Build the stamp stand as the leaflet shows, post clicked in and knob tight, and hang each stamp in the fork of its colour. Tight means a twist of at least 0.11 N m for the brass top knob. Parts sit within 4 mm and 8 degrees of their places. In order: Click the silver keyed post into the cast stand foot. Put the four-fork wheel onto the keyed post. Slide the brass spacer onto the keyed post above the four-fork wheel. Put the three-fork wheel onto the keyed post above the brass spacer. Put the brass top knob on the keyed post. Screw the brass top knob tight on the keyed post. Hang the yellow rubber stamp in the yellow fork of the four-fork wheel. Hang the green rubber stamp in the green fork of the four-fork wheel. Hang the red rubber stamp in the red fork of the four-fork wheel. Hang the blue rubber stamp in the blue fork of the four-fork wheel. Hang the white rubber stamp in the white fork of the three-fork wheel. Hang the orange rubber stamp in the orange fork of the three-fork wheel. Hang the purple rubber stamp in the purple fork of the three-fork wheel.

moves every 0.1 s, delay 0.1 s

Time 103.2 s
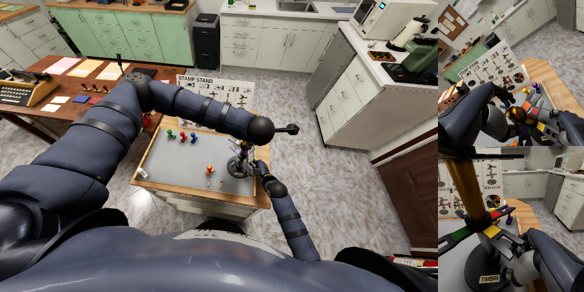C557 R538672327446578530547499588020t517523624i516572625m506544573r490541565l479540559e570629212 L528618332501600499516499401040t515481624i524426625m507425625r490459566l479461559e454560328 E508557

L500500501499449501500e537501492
L500501500499452501500t500495500i500505500m500505500e533495492
L500500500499459501500e527489493
L500499501500471501500t500495500i500505500m500505500e519489495
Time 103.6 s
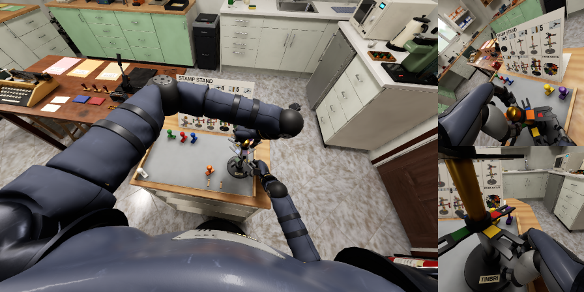C557 R538672327446578530548499588020t517523624i516572625m506544573r490541565l479540559e570629212 L528618332501600500578499437039t515480624i524427625m507426625r490459566l479461559e469558325 E508557

L499500501500485501500t500496500i500505500m500505500
L499501501t500496500i500505500m500505500
L500500501t500496500i500505500m500505500
Lt500498500i500505500m500505500
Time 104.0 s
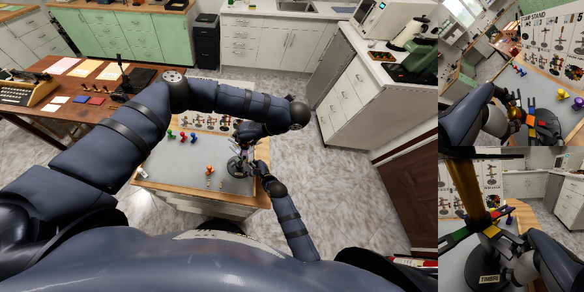C557 R538672327446578530547499588020t517523624i516572625m506544573r490541565l479540559e570629212 L528618332500600500592500461026t515475625i524434625m507433625r490459566l479461559e474556323 E508557

Li499501500m500501500
L500501501499501499500t500493498i499503499m500503498r500500498l500500499
L500501501499511499500t501488497i499505498m499504498r500500497l500500497
L500501501500523500500t501486496i499506498m499506497e488499504
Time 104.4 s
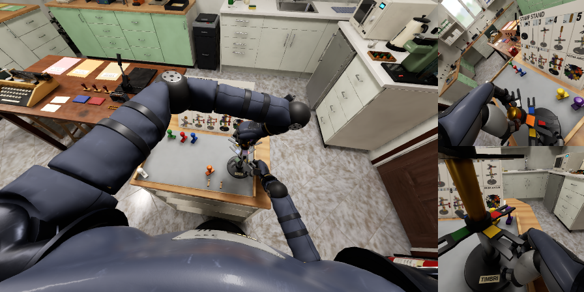C557 R538672327446578530547499588020t517523624i516572625m506544573r490541565l479540559e570629212 L528618332500600500592500460024t515474625i524435626m507435626r490459566l479461559e474556323 E508557

L500501501500535500500i499507498m500506498r500500497e481501506
L500500501500545500500r500500497l501499498e475499507
L499500501500549500500t500488497l501499498e470488508
L499501501500550499500m500506498r500500497l501499498
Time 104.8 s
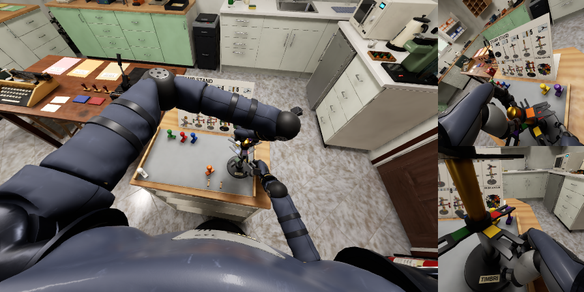C557 R538673327446578530547499588020t517523624i516572625m506544573r490541565l479540559e570630212 L528619332500600499555500417022t516472624i524435625m506435625r490460562l479460555e466556326 E508557

L500500501500551499500l500500498
L500500501500551500500r500499497l500500498
L500501501500550500500
L500501501499550499500r500499497l500499498
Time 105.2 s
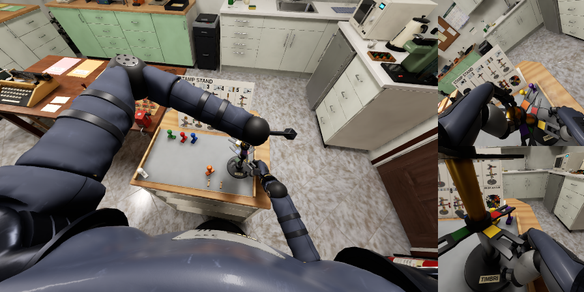C557 R538672327446578530547499588020t517523624i516572625m506544573r490541565l479540559e570629212 L528619332500600500493500400022t516472624i524435625m506435625r490459559l479460553e451550329 E508557

L499501501499550499500e457489497
L499501502499550499500
L500501502499546500500r500499499l500499499
L499501501499539499500e487482496
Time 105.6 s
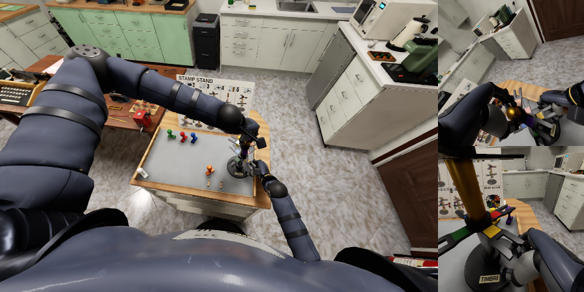C557 R538672327446578530547499588020t518523624i516572625m506544573r490541565l479540559e570629212 L528618331499600500422499438022t516472624i524435625m506435625r490459557l478459551e434544328 E508557

L499501501499535499500
L500501502499531499500
L500501503499527500500
L500501503500525500500e496522502
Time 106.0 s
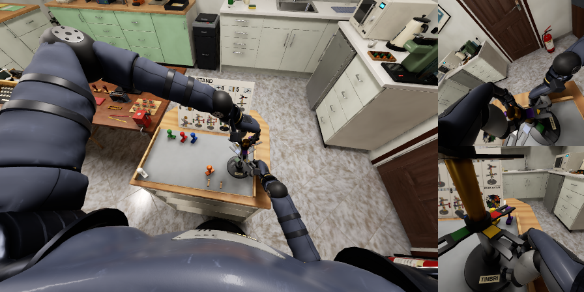C557 R538672327446578530547499588020t517523624i516572625m506544573r490541565l479540559e570629212 L527618331500600500402500479022t515472624i524435625m506435625r490458556l478458551e431537326 E508557

L501501502500527500500e489542502
L500500502499532499500e493556500
Re499500500 L500500502499538499500e505558499
L500501502500538500500
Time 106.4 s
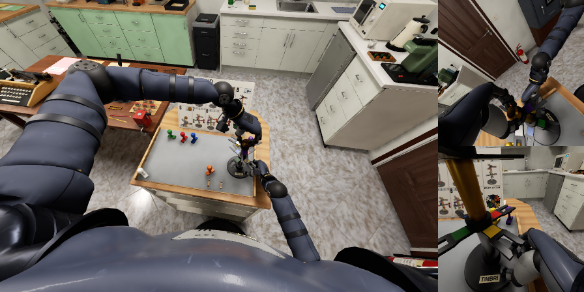C557 R538673327446578530548499588020t517523624i516572625m506544573r490541565l479540559e570630212 L528619331500600499404500526022t516472624i524435625m506435625r490458556l478458551e429552327 E508557

L501501501500535500500
L501500501500526500500
L500500501500515500500
L500500501500506500500t499494499i499504499m500503499
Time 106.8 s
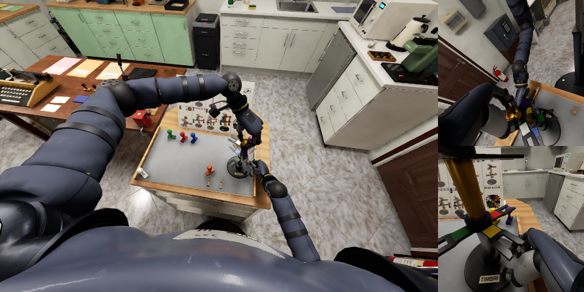C557 R537672327446578530548499588020t518523624i516572625m506544573r490541565l479540559e570629212 L527618331500600499423501563022t516472624i524435625m506435625r490458556l478458551e436563327 E508557

Lt499500500i500500501m500500501
Lt500501500i500498500m500498500
Lt500502500i500497500m500497500
Lt500503499i500496499m500496499
Lt500507500i500492500m500492500r500501502l500501501
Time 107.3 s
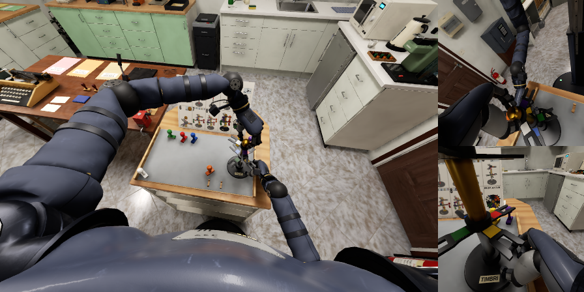C557 R538672327446578530548499588020t518523624i516572625m506544573r490541565l479540559e570629212 L528618331500600499426501567026t516474624i524433626m506433625r490458556l478458551e438563327 E508557

Lr500503503l501503503
Lt500504500i500496500r500501506l500501504
Lr500501504l500501503
Lr500500503l500501506
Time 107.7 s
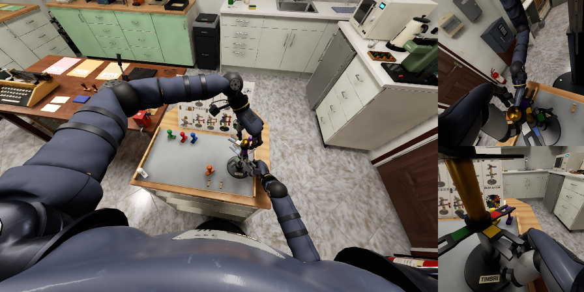C557 R538672327446578530548499588020t518523624i516572625m506544573r490541565l479540559e570629212 L528618331500600499426501567040t516481624i524426626m506426625r490460559l478460553e438563327 E508557

L500501501500494500500t499500500r500500502
L500501501500482500500r500500502
L500501501500470500500r500500502
L500500501500463500500r500500502l501500501e478480499
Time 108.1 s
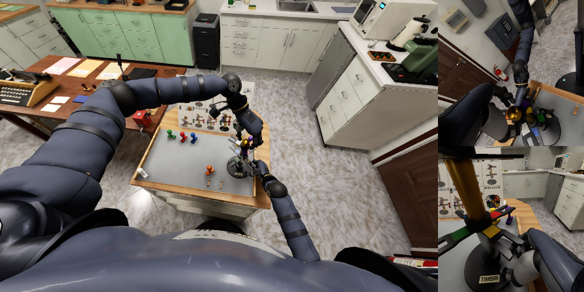C557 R537672327446578530547499588020t518523624i516572625m506544573r490541565l479540559e570629212 L527619332500600499419500558040t515481624i524426625m506425625r490460563l478461559e435563327 E508557

L500500501500461500500r500500502
L500499501500463500500
L500500500500467500500e495473500
L500500500500469500500
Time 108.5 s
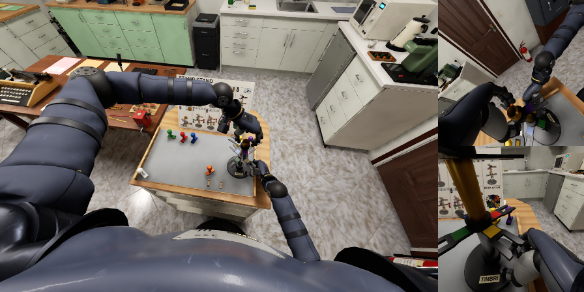C557 R538672327446578530547499588020t518523624i516572625m506544573r490541565l479540559e570629212 L528619332500600500400500507040t515481624i524426625m506425625r490460565l479461560e427554327 E508557

L500501500499468500500
L500501501499465500500
L501500501500464500500
L501500502501459500500e517512503
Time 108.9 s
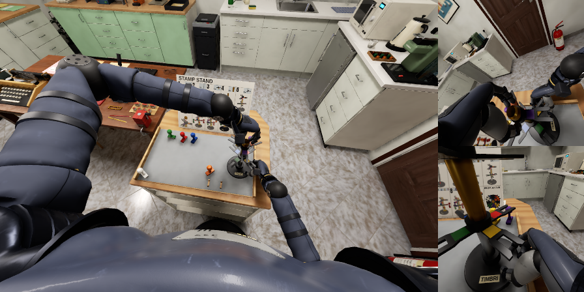C557 R538672327446578530547499588020t518523624i516572625m506544573r490541565l479540559e570629212 L527619331500600499408499461040t515481624i524426625m506425625r490460566l479461560e427549327 E508557

L501500502500453501500
L501500501500449501500
L501501501500448501500e545512503
L501501501500448501500
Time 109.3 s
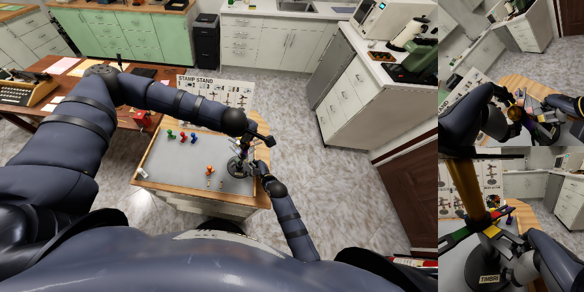C557 R538672327446578530548499588020t518523624i516572625m506544573r490541565l479540559e570629212 L528618332500600499451499413040t515481624i524426625m506425625r490460566l479461560e437555328 E508557

L500500501500448501500
L500501500500448502500e546506496
L500501500500449502500e547496494
L500500501500449502500e542501492
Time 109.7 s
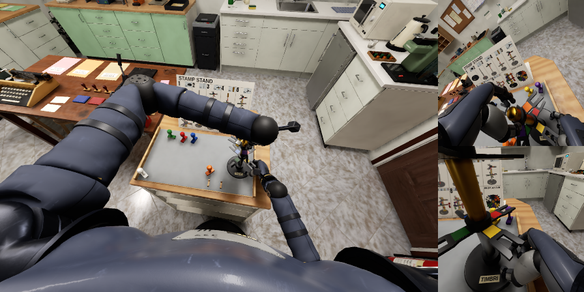C557 R538672327446578530548499588020t518523624i516572625m506544573r490541565l479540559e570629212 L528619332501600499525499403040t515481624i524426625m506425625r490460566l479461560e456560327 E508557

L500501500499449501500t500498500i500503500m500503500e534499492
L500501500499455501500t500496500i500505500m500505500e528491493
L500499501500464501500t500496500i500505500m500505500e523488494
L500499501500478501500t500496500i500505500m500505500e513491496
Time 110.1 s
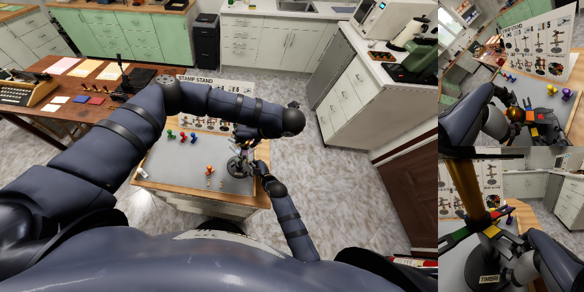C557 R537672327446578530547499588020t518523624i516572625m506544573r490541565l479540559e570629212 L528619332500600500582499443036t515479624i524428625m506428625r490460566l479461560e471558324 E508557

Lt500496500i500505500m500505500
Li500505500m500505500
Lt500496500i500505500m500505500
Lt500501500i500505500m500505500
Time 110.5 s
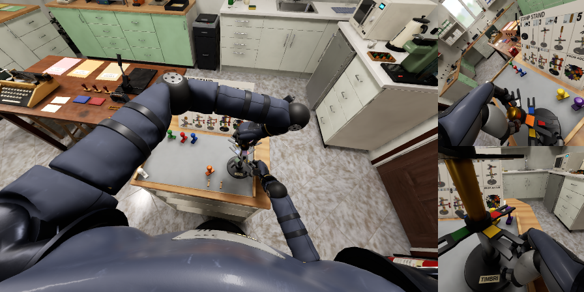C557 R538673327446578530548499588020t518523624i516572625m506544573r490541565l479540559e570629212 L528619332500600500592500461025t515475624i524435625m506434626r490460566l479461560e474557323 E508557

L500501501500510499500t500499500i500501500m500501500
L500501500500523499500t500494499i499502499m500503498l500500499e489502504
L500501500499536500500t501488497i499504498m500504497r500500497l500500497e481504506
L500501501499545500500t501486497i499506498m500506497l501500497
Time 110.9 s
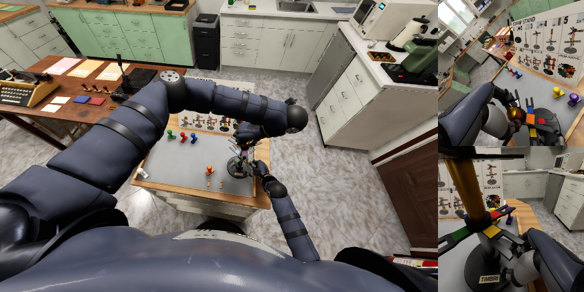C557 R538673327446578530547499588020t518523624i516572625m506544573r490541565l479540559e570629212 L528619332500600500587500451024t515475624i524436626m506435626r490460566l479461560e472556324 E508557

L500500502500549500500t500488497i499507498r500500497
L499500501500550499500t500488497m500507498r500500497l501499497
L499500501500550499500
L500501501500550499500r500500497
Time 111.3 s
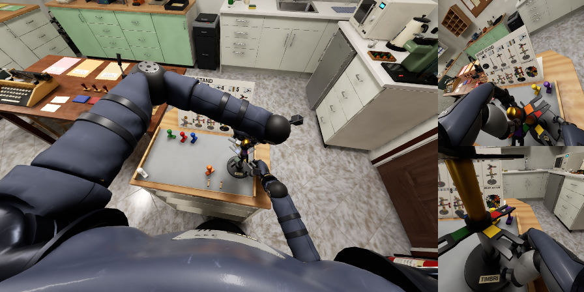C557 R538672327446578530547499588020t518523624i516572625m506544573r490541565l479540559e570629212 L528618332500600499530499405022t516473624i524437625m506436625r491460562l479461556e459552327 E508557

L500501501500551500500r500500497l500500498
L499500501500551500500e456490499
Re500499500 L499501501500550499500r499499498l500500498e458488497
L500501501499550499500
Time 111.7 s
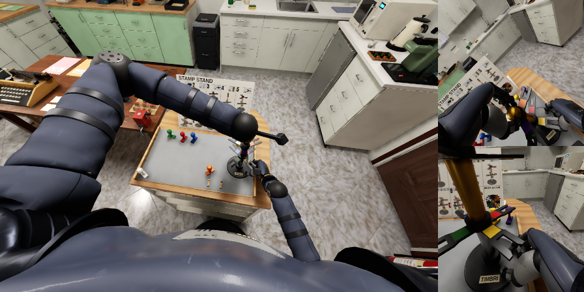C557 R538671327446578531547499588020t518523624i516572625m506544573r490541565l479540559e570629212 L528618332499600500457499410022t516473624i524437625m507436625r491460559l479460553e442547329 E508557

L499501502499545499500
L499501501499539499500t499488497r500499499l500499499e487483496
L500501501499535500500
L500501502499531500500
